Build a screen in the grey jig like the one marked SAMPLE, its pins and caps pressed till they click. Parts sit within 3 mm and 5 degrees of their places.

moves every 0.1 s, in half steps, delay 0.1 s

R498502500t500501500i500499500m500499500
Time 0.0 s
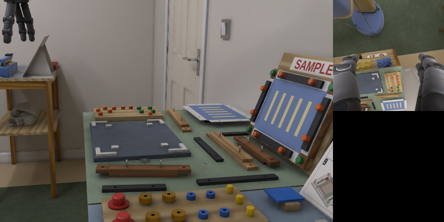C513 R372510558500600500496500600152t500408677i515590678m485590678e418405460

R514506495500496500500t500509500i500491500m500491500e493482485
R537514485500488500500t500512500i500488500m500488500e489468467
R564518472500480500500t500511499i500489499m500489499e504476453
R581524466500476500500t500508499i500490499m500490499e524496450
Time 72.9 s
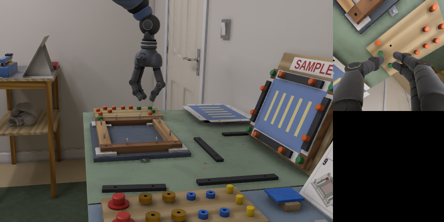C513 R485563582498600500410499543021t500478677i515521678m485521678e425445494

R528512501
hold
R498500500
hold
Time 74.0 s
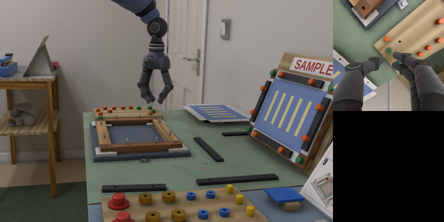C513 R491565583500600500411500545021t500478677i515521678m485521678e425450498

hold
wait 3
R494514482500502500500
R491526471
R494526476
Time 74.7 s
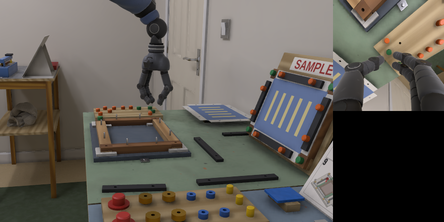C513 R490567580500600500411500546021t500478677i515521678m485521678e425450497

R495516492e503506494
R496514500e500504502
R498514502
R498514500
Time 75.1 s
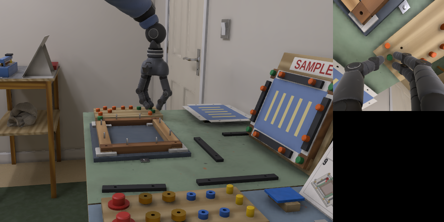C513 R490570579500600500411500546021t500478677i515521678m485521678e427451494

R498514500
R498512500
R498510500
hold
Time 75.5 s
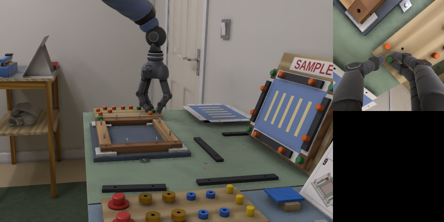C513 R490573579500600500411500546021t500478677i515521678m485521678e427453494

hold
Rt500505500i500497501m500497501
Ri500496500m500496500
Rt500505500i500495500m500495500
Rt500505500i500495500m500494500
